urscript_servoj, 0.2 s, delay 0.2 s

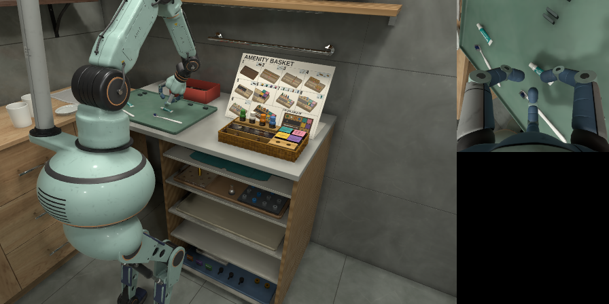R joints -3 33 107 52 45 48, 452 168 881, -3 56 -83, 4 -83 -56, 29, tips 0 -23 133, 19 11 132, -19 11 132. Torso joints 263. Base. Camera -613 -718 1390, 77 40 -50, 47 -88 2
servoj([-0.0554, 0.5736, 1.8694, 0.9078, 0.7819, 0.8395])
rq_move(203)
set_thumb([0.000, -0.023, 0.133])
set_index([0.019, 0.011, 0.132])
set_middle([-0.019, 0.011, 0.132])
set_torso([0.263])
set_base([0.000, 0.000, 0.0000])

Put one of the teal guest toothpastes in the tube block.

servoj([-0.0550, 0.6394, 1.8621, 0.9580, 0.7471, 0.7712])
set_thumb([0.000, -0.022, 0.133])
set_index([0.019, 0.012, 0.133])
